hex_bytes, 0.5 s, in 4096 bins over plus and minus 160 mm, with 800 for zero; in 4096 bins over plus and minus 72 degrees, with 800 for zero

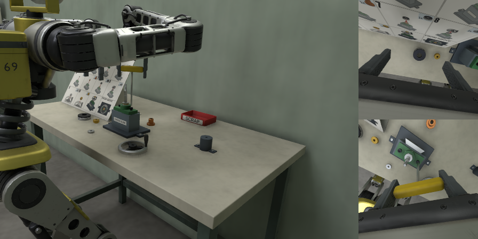R -167 155 1032, 0 100 0, 100 0 7, 83. L -372 203 1232, 0 100 0, 75 0 -66, 110. Base. Camera 388, 2 30 95, 100 -6 0

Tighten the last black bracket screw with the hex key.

8037FE8A780080080054E800800800800800800000800800800
